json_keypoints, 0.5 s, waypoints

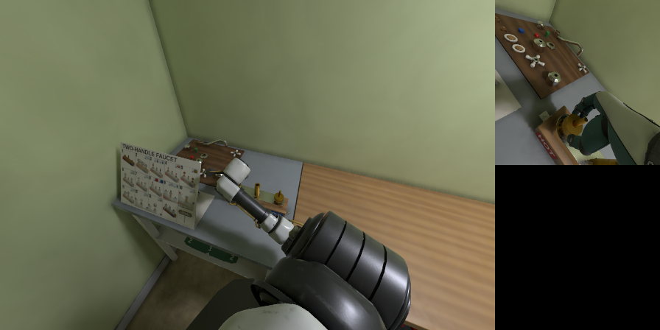R 427 -417 100, 0 -1 -100, 67 -74 1, 31, tips 13 23 124, 24 70 126, 5 68 125, -10 43 56, -22 42 51. Base. Head -48 42. Camera 46 -68 689, 50 -55 -67, -74 -67 0
{"arm": {"points": [426.9, -415.9, 219.7, 410.1, -398.3, 99.5, 444.5, -436.2, 100.0], "thumb": [13.4, 22.7, 124.3], "index": [23.9, 70.0, 125.8], "middle": [5.1, 68.0, 125.3], "ring": [-9.9, 42.8, 56.0], "little": [-22.0, 42.2, 51.1]}, "base": [0.0, 0.0, 0.000], "head": [-0.837, 0.733]}

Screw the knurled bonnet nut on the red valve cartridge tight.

{"arm": {"points": [428.8, -414.4, 220.1, 409.0, -392.7, 99.9, 449.6, -438.0, 100.4], "thumb": [12.8, 17.2, 124.4], "index": [23.7, 75.8, 125.8], "middle": [5.0, 74.0, 125.4], "ring": [-9.9, 43.0, 55.8], "little": [-21.6, 42.2, 51.2]}, "base": [0.1, 0.1, 0.001], "head": [-0.835, 0.733]}
